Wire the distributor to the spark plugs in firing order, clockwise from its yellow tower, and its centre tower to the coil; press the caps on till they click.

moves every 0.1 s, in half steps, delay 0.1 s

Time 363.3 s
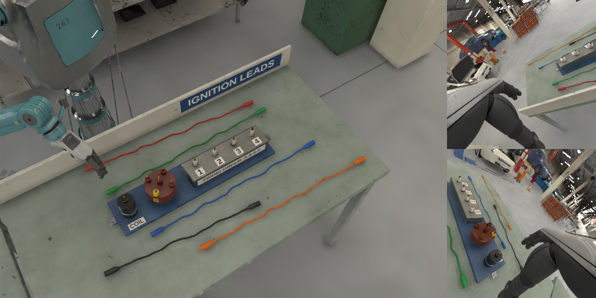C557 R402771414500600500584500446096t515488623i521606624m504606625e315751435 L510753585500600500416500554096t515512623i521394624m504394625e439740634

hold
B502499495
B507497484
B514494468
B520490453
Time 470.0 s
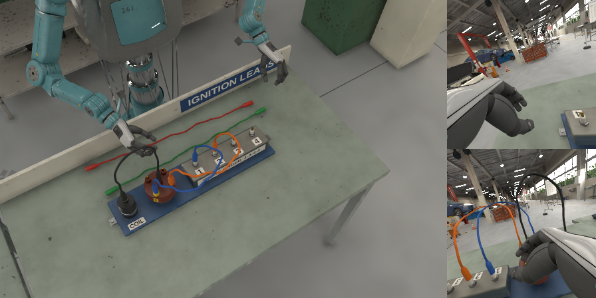C557 R443796447581558505512491401025t515526625i521566626m504567625e343780513 L548787512500591459418523552030t515475625i522431626m504431625e536749618

R456506477485492534500 L499516507519512489500
R456506477485492534500 L497516508517512490500
R456508477484492532500 L497516508517512490500
R456508477484492532500 L498518510520512491500
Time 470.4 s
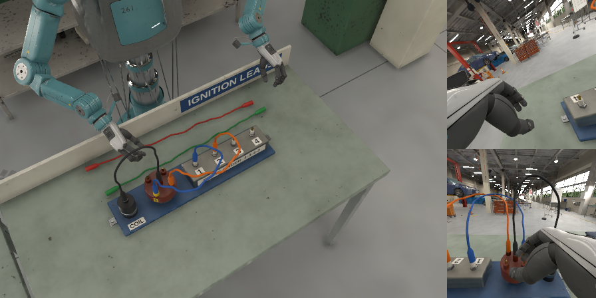C557 R433798442565576501520484403025t515526625i521566626m504567625e337773507 L548791514505596472424522562030t515475625i522431626m504431625e537748616

R456508477485492534500 L497516508520512491500
R458508476485492534500 L497520508519512489500
R458510476484492532500 L498524510519512489500
R456514477484492532500 L498534510519512489500
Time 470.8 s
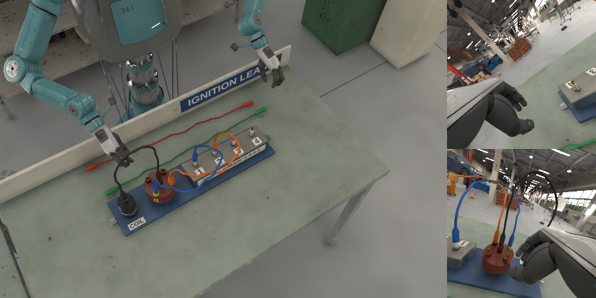C557 R423800437545589495531479407025t515526625i521566626m504567625e333767503 L547795517510598485432518571030t515475625i522431626m504431625e537748614

R456520477484492532500 L497544508520512491500
R457528479485492534500 L497554508520512491500
R458532478485492534500 L497560508517512490500e493512486
R458538478484492532500 L497566508515510490500e493514486
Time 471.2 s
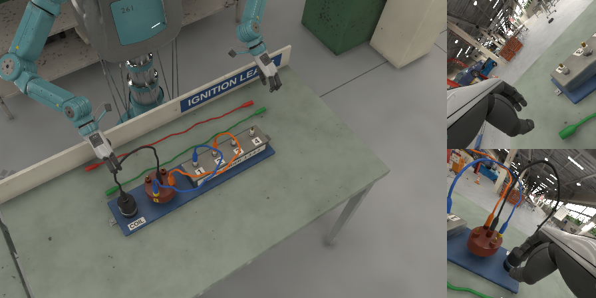C557 R413805431523596486541477412025t515526625i521566626m504567625e331763501 L547804519517598498440512579030t515475625i522431626m504431625e536750612

R459542480486492531500 L497564508514508491500
R465550483488492526500 L498564505511506495500
R473556486490494520500 L499560503507504497500
R483560493493498514500e512514506 L499554503
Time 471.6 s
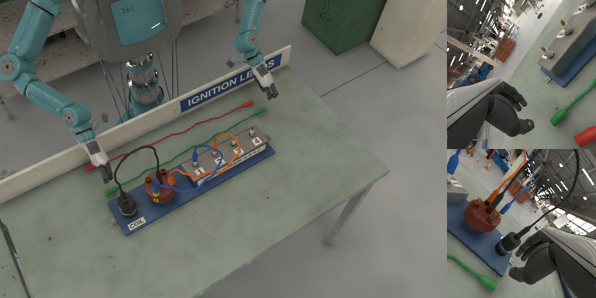C557 R404812427505597478550478416025t515526625i521566626m504567625e330763500 L547815521523597506445508583030t515475625i522431626m504431625e534753609

R489558496 L498544501500502500500
R495544498499500503500 L501532502
R498532501 L500520500
R500514500 L500510500
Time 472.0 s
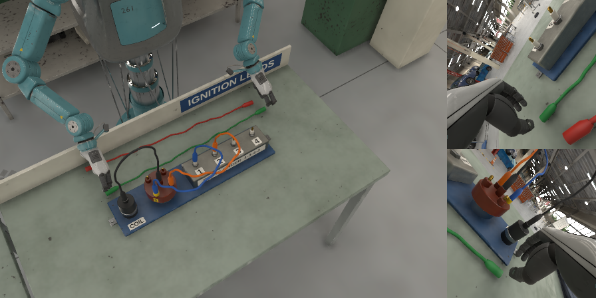C557 R400825425497596474554480418025t515526625i521566626m504567625e333766502 L547827521524597508447507584030t515475625i522431626m504431625e532757607

hold
hold
hold
R504506503 L500500500
R506516504500498500500 L499502498
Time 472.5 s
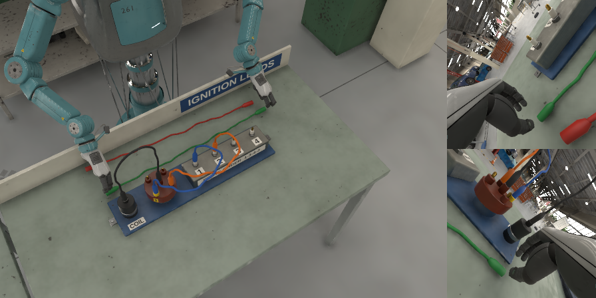C557 R400827425497596474554480418025t515526625i521566626m504567625e334767502 L547828521524597507447507584030t515475625i522431626m504431625e531758607

R510528506500496500500
R513536509t500504500i500495500m500497500 L496504497
R516542510500498500500t500506500i500493500m500495500 L495506498
R512542507500498500500t500506500i500493500m500495500 L495506498
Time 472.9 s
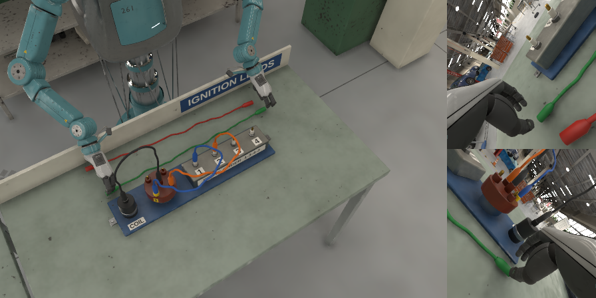C557 R402832427497596474555480419024t515527625i521565626m504567625e336769503 L547828521524597507447507584030t515475625i522431626m504431625e531758607

R507532506t500506500m500495500 L496506497
R504522505500498500500t500504499i500496499m500499500 L496506495
R501512502t501509497i500492497m500497499 L494506496500498500500
R501510502500500500500t501506498i500494498m500499499 L495508498
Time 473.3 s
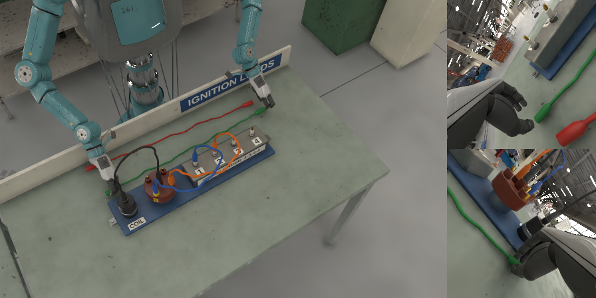C557 R404838428498596474556479420012t515533625i521559626m504561625e340772504 L546830520524597507447507584030t515475625i522431626m504431625e530759606

L496508497
Rt502505499 L496506495
R499508503 L496506495
R497506504t502504499i500496499 L496508495
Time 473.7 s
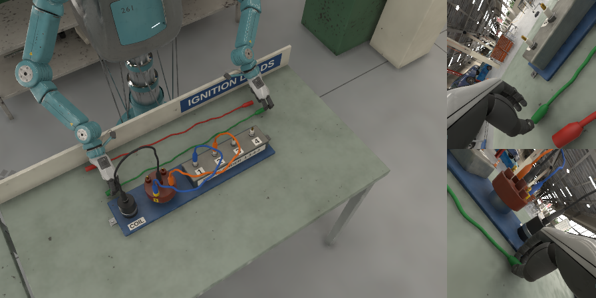C557 R404839428498596473556479420010t514534624i521558626m504560625e340773505 L545831520524597508446507584030t515475625i522431626m504431625e529760605

R495506509t501501500i500499500 L496508495
R493504512t500499500i500501500m500501500 L494506496
R490506516t500498500m500502500 L495506498
R490508516t500497500i500501499m500502500 L496506497
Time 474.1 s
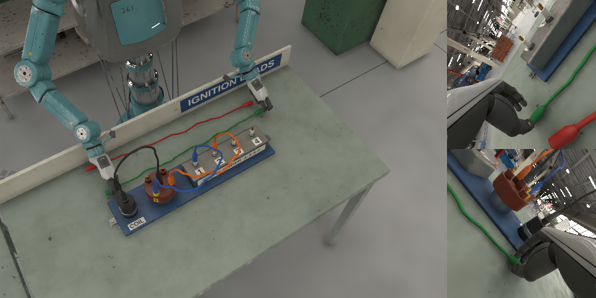C557 R404838429498596473556479420012t514534624i521560626m504561625e339773505 L544833519524597508446507584030t515475625i522431626m504431625e529761604

R493508512t500497500i500501499m500503500 L496506497
R495510509t500494500i500504499m500506500 L496506497
R498510505503500507500i500505499m500507500 L496506497
R500508504508500512500t501496500m500506500 L496506495
